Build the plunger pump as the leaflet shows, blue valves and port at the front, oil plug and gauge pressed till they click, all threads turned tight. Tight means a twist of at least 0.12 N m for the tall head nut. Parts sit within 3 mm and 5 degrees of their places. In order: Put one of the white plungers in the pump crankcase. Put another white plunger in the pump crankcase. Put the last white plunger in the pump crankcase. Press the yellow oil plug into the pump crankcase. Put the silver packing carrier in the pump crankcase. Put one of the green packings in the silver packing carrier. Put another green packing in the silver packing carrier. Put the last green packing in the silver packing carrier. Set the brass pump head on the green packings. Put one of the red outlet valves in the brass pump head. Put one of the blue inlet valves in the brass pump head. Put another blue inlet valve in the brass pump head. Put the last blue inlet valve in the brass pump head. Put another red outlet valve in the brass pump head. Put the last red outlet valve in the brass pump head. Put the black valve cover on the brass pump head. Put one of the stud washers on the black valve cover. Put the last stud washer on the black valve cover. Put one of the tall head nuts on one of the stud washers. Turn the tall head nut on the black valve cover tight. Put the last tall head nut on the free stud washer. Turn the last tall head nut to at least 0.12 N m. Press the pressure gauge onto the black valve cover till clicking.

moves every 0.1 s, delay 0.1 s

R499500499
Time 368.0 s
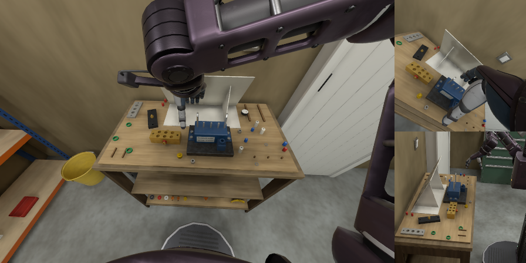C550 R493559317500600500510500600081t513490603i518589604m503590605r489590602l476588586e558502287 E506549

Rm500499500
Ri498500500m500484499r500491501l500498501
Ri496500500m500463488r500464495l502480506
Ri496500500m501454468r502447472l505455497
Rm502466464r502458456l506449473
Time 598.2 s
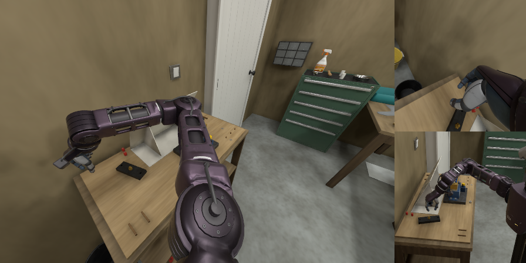C538 R410591320499600501404499530015t513520605i513559605m505536562r492534555l482533550e492553346 E420537

R493518531501519502500
R492518531502520502500
R492518532502520502500
R492518532502519501500
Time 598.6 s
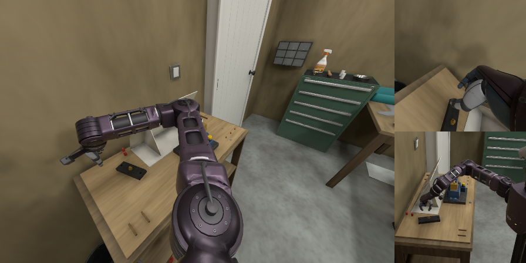C538 R406599333497600503416496555015t513520605i513559605m505536562r492534555l482533550e491556346 E420537

R492518532501519501500
R492517531501519502500
R493516529502520502500e487501497
R494514527502520501500e485500496
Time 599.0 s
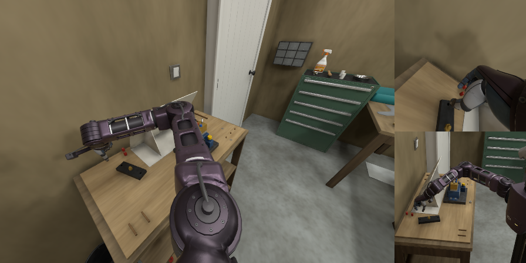C538 R402608348496600505437494578015t513520605i513559605m505536562r492534555l482533550e485558345 E420537

R494512526502518501500
R493511527502517501500
R492511530502518501500
R492512533502519501500
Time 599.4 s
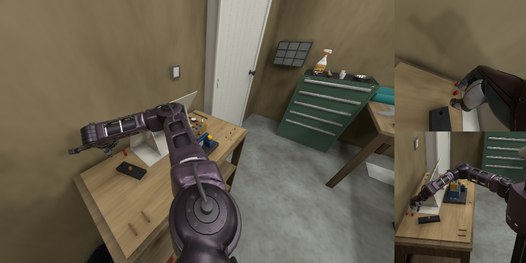C538 R400612359497600507456492589015t513520605i513559605m505536562r492534555l482533550e480558343 E420537

R492511533502519501500
R492509532502519500500
R492508531502519500500
R493507529502519501500
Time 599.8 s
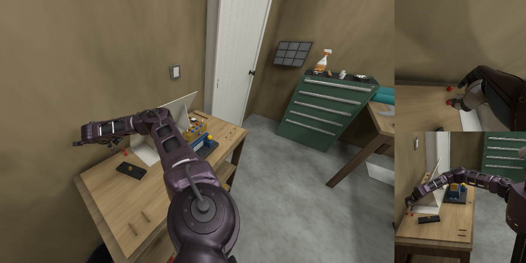C538 R396616372499600510482490598015t513520605i513559605m505536562r492534555l482533550e470561339 E420537

R494509524502516501500
R496511518502512500500
R498512510502507500500
R500511503
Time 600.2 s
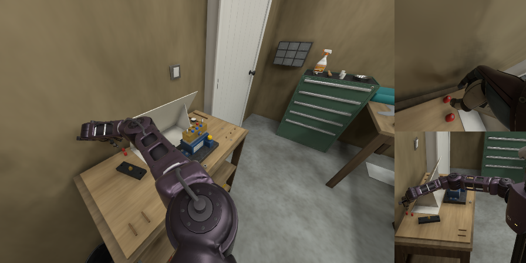C538 R394621382501599512503488599015t513520605i513559605m505536562r492534555l482533550e458565332 E420537

R500508500
R501504499
hold
hold
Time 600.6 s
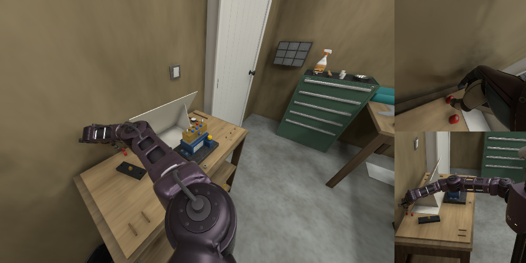C538 R394624383501599512504488599015t513520605i513559605m505536562r492534555l482533550e456568330 E420537

hold
hold
hold
R501498498
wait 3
R503506499t500503500i500498500
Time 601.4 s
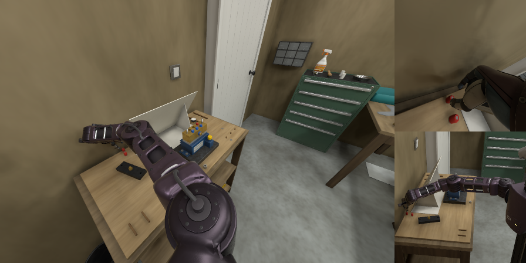C538 R394624383500599513504487599015t513520605i513559605m505536562r492534555l482533550e456568330 E420537

R505514499t500506499i500495499m500500498r500500499l501500498
R504517500t500502500i500498500m500501500r500500501l501500500
R502515500t500504499i500496499m500500499r500500499l500500499
R501510498t500503500i500497500m500500502r500500501l500500501
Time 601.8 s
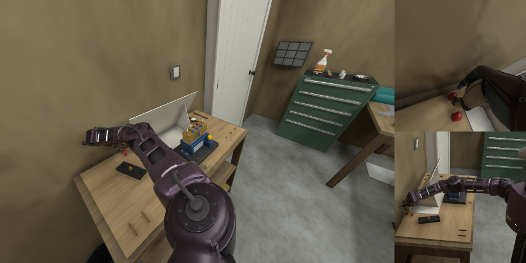C538 R395629383501599512504487599010t513524604i513556605m505536561r492534555l482533549e456570330 E420537

R501505498m500500501
Rt500502501i500498501
Rt500503501i500497501
Rt500504500i500496500
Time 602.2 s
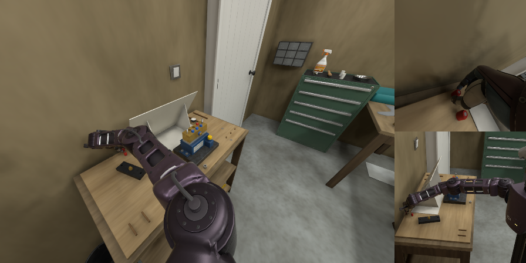C538 R395632383500599512504487599006t513526605i513553605m505536562r492534556l482533550e456572329 E420537

Rt499501500i500496500
Rt500505498i501495498r500500499
Rt500507498i501493498m500500497r500500498l500500498
Rt501509498i501493498r500500497
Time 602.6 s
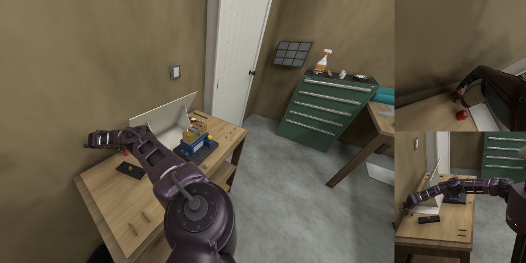C538 R395632383501599513504487599004t513527605i513552606m505536562r492534555l482533550e456572329 E420537

Rl500500498
Rt501508498m500500497r500500498l500500498
Rr500500498
hold
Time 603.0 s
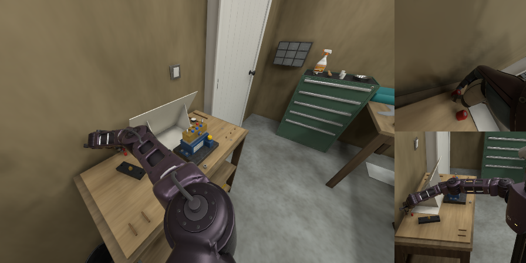C538 R395632383501599513504487599003t513528605i513552606m505537558r492534552l482533547e456572329 E420537

R501496499m500500498r499501498l500501498e500496501
R501488498e502489503
R501480496499499500500e506486507
R501479490499495500500
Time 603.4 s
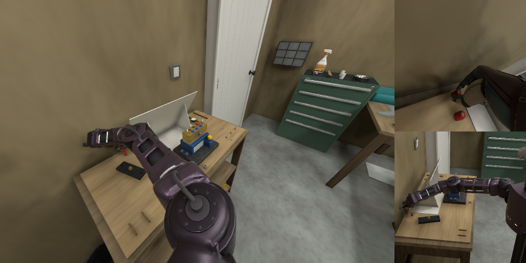C538 R395629383500599513504487599003t513528605i513552606m505537556r491534550l482534545e456570330 E420537

R501482483499490500500
R502483476499485500500
R503484471498482500500
R503483468498481500500
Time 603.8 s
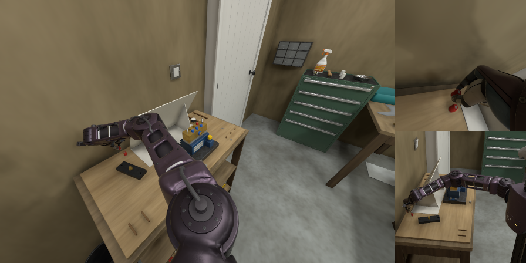C538 R395621374498599511485489598003t513528605i513552606m505537556r491534550l482534545e466563337 E420537

R504484467498481500500
R506485468498481499500
R509486469498481499500
R512486468498481499500
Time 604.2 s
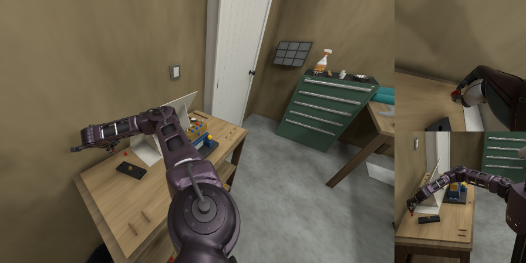C538 R397615362497600508462491592003t513528605i513552606m505537556r491534550l482534545e474560341 E420537

R514486468498481499500
R515486467498481499500
R516486467498481499500
R517487467498481498500
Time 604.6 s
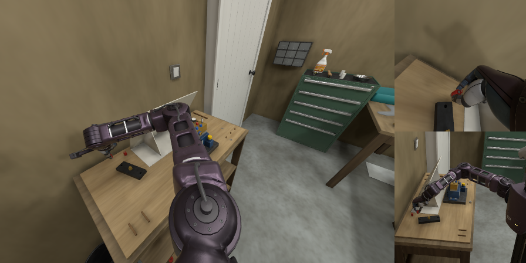C538 R403610350496600506439493579003t513528605i513552606m505537556r491534550l482534545e484559344 E420537

R519489468498481498500
R520490469498481499500
R521491468498481499500
R523492469499481498500
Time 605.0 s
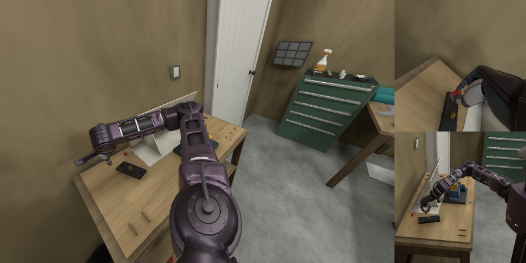C538 R411605337496600503420496560003t513528605i513552606m505537556r491534550l482534545e494558346 E420537

R523493469499480498500
R524493470499481498500
R523494472499482498500
R519496476499485498500
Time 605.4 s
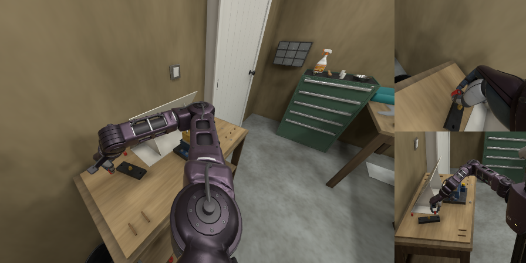C538 R422602324499600501406498534003t513528605i513552606m505537556r491534550l482534545e505559347 E420537

R514497483499489498500
R507498491499494499500
hold
R499500498
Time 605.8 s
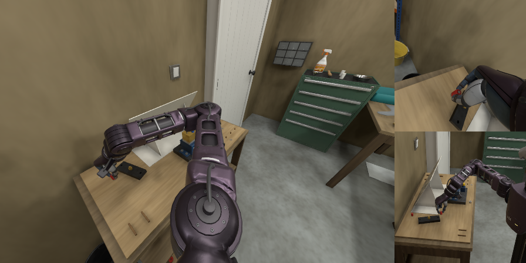C538 R426602320500600500403500524003t513528605i513552606m505537556r491534550l482534545e508559347 E420537

hold
hold
B500500495
B500500484
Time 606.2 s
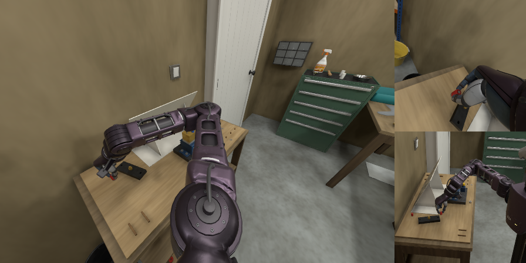C538 R426602319500600500403500524003t513528605i513552606m505537556r491534550l482534545e508559347 E420537

B500499469
B500499455
B500499444
B500499435
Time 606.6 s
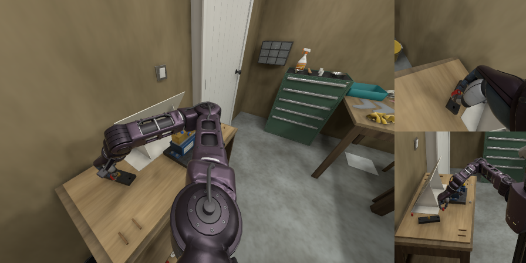C538 R426602319500600500403500524003t513528605i513552606m505537556r491534550l482534545e506559346 E420537

B500499429
B500499426
B500499427
B500499432
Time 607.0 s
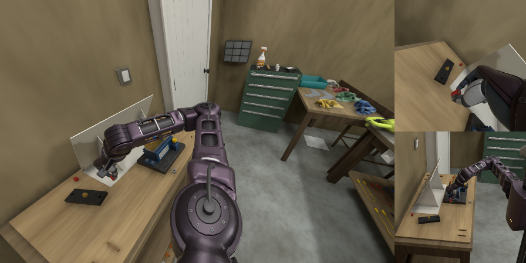C538 R426602319500600500403500524003t513528605i513552606m505537556r491534550l482534545e505559346 E420537

B499499438
B499500448
B500500462
B500500475
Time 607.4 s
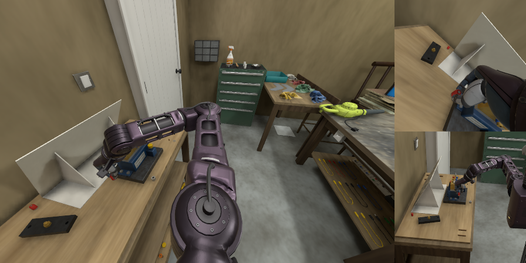C538 R426602319500600500403500524003t513528605i513552606m505537556r491534550l482534545e506559346 E420537

hold
hold
hold
B500500499 E509501
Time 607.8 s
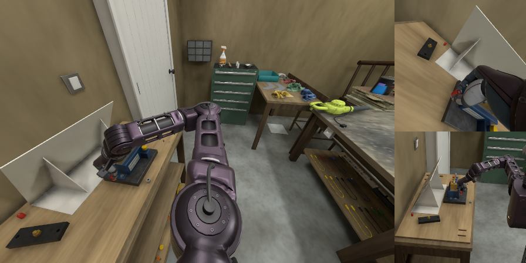C538 R426602319500600500403500524003t513528605i513552606m505537556r491534550l482534545e508559347 E420537

E533503
E564505
E591508
E600508
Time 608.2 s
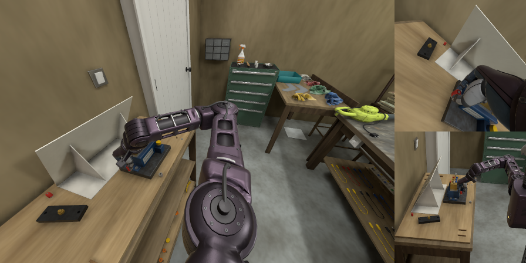C538 R441601330500600500408500539003t513528605i513552606m505537556r491534550l482534545e527559344 E429537

E589508
E559505
hold
hold
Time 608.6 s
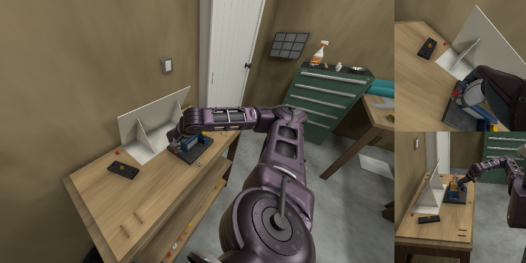C540 R480601345500600500427500569003t513528605i513552606m505537556r491534550l482534545e565558329 E449539

hold
hold
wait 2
R500492506501495501500
R502484513501489501500
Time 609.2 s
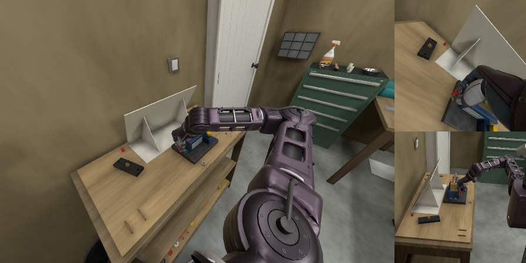C540 R482601346500600500428500570003t513528605i513552606m505537556r491534550l482534545e568558327 E451539

R504478518501484502500
R504475521501481502500
R503473523501480502500
R503474522502481502500
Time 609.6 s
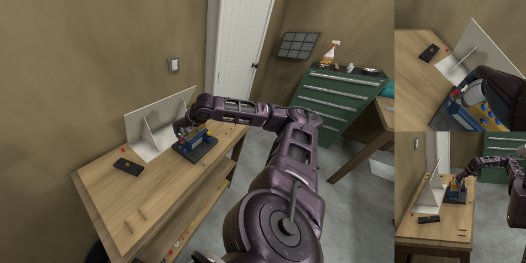C540 R484591354497600501414497551003t513528605i513552606m505537556r491534550l482534545e569557325 E451539

R503477521502481502500
R504481522502481502500
R505486526501481502500
R505491529501482502500
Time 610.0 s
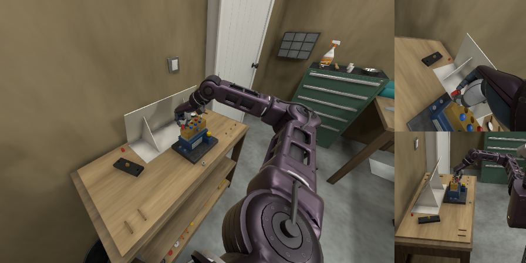C540 R485583362494600501405494529003t513528605i513552606m505537556r491534550l482534545e568556327 E451539

R505497530501482501500
R504502529501481501500
R504506525501481502500
R503510519501481503500
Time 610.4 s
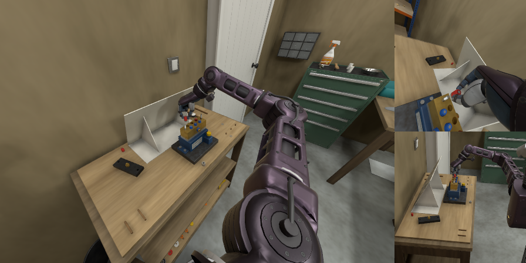C540 R487581374491600500400491503003t513528605i513552606m505537556r491534550l482534545e560555331 E451539

R502515512501486502500
R501518507501493500500
R501515503
R501510500500499500500
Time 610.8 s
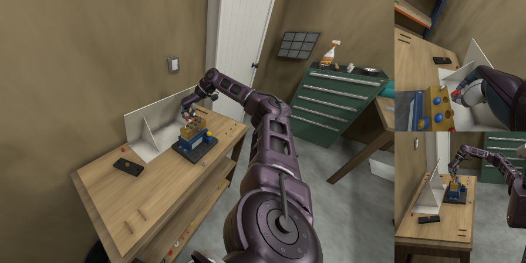C540 R488587380488599498402488484003t513528605i513552606m505537556r491534550l482534545e553556334 E451539

R500507499
R499506499
R499504499
R500503498
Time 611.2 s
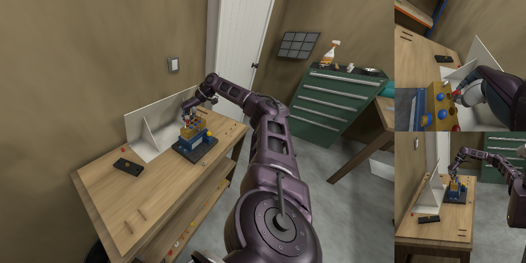C540 R488591381488599498402488483003t513528605i513552606m505537556r491534550l482534545e553557335 E451539

hold
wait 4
R499500499
hold
hold
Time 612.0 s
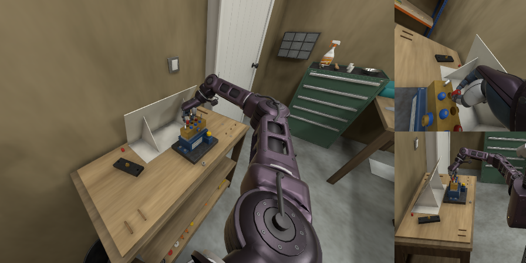C540 R488592381488599498402488483003t513528605i513552606m505537556r491534550l482534545e553557335 E451539

hold
R499502498500500499500
R499504497500500498500
R499503497
R499501498
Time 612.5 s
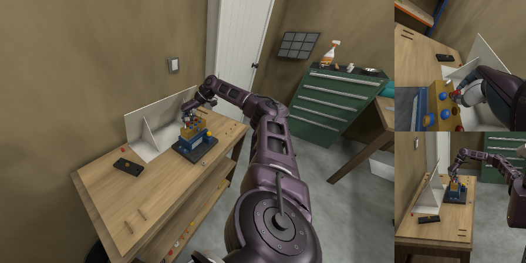C540 R488593380490599498402489483003t513528605i513552606m505537556r491534550l482534545e553557335 E451539

R499502498
R500504498t502507498r500501500
R500504499
hold
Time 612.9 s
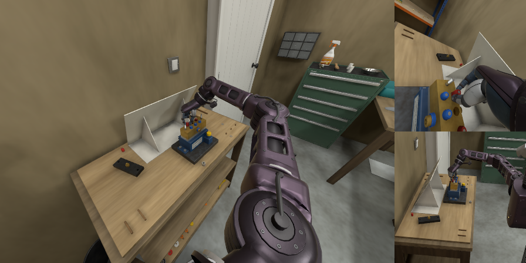C540 R488595380490599498402489483003t513528605i513552606m505537556r491535550l482534545e553557335 E451539

hold
hold
R500503499
R500506499
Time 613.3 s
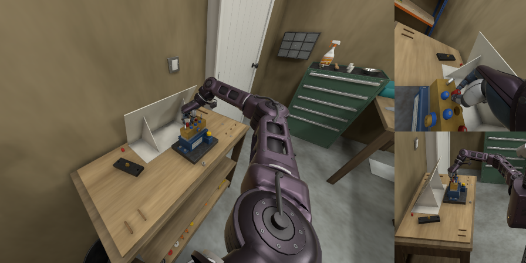C540 R488595380490599498402489483003t514528605i513552606m505537556r491535550l482534545e553557335 E451539

hold
hold
hold
R499501499t500505499i501494499
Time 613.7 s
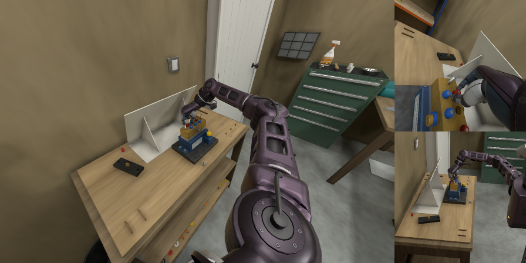C540 R488596381489599498402489483003t514529605i513552606m505537556r491535550l482534545e553558335 E451539

Rt500502500i500498500
R499500499t500499500i500501500
Rt500497500i500503500
Rt500494499i500505499
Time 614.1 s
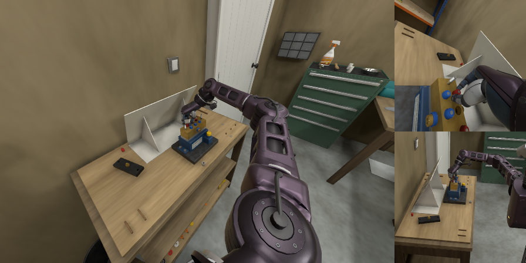C540 R488596380490599498402489483005t514528605i513554606m505537556r491535550l482534545e553558335 E451539

Rt499492500i499505499m500500502r500499502l500499502
Rt499491500i500503499m500501503r500498503l500499503
Rt499493500i500501500m500500503l500499503
R500499499t499494500i500499500m500501503r500499502l501499502
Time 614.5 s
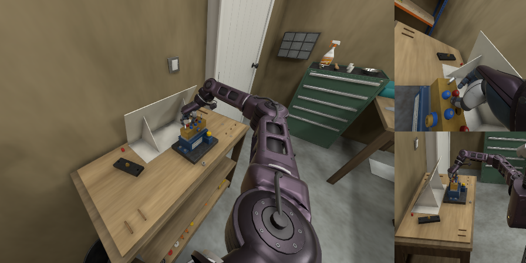C540 R488596380490599498402489483013t513522604i513559605m505537558r492534552l482533547e553558335 E451539

R500494499t499496500m500500502r500500502l501500501e501491500
R500487499m500500502l501500501e500484499
R499479498t500502500l500500501e500477500
R499474498t500503500m500500502r500500501l500500501e500474500
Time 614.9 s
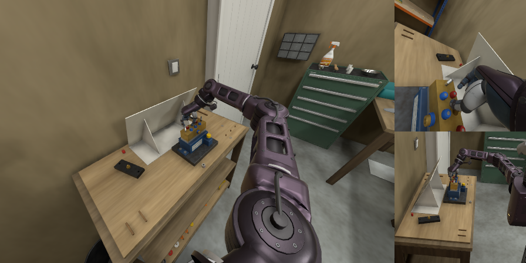C540 R488597380490599498402489483017t513518604i513558605m505537561r492533554l482533549e553559334 E451539

R499469499t500503500e500472500
R500468499m500500501e500474500
R500471499e500475500
R500474499e500476500
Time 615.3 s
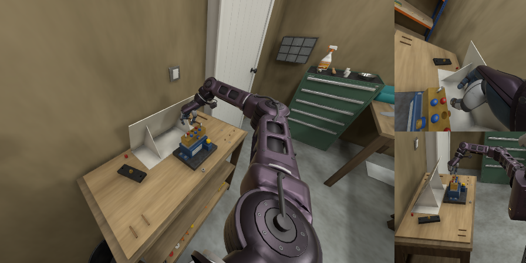C540 R488595380489599498402489483014t513521604i513558605m505537562r492533555l482533550e553557334 E451539

R499476499e500476500
R499476499e500476500
R499476498e500476500
R500476498e500477500
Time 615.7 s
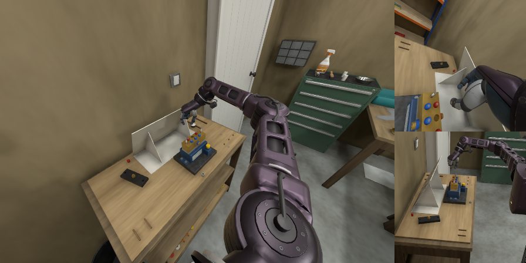C540 R488595380489599498402489483014t513521604i513558605m505537562r492533555l482533550e553558334 E451539

R500477499e500478500
R500481499e500479500
R499487499e500482500
hold
